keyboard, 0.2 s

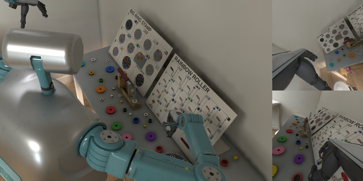R 143 1065 802, -30 95 3, 9 0 100, 29, tips 16 16 107, 16 77 108, 6 43 74. L -437 764 1156, 0 100 0, -66 0 -75, 96, tips 15 12 123, 21 -106 124, 4 -106 125. Base. Camera 1975, 1 72 69, 100 -1 0

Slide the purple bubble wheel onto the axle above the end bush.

R> a28 f29 w13 q2 z2
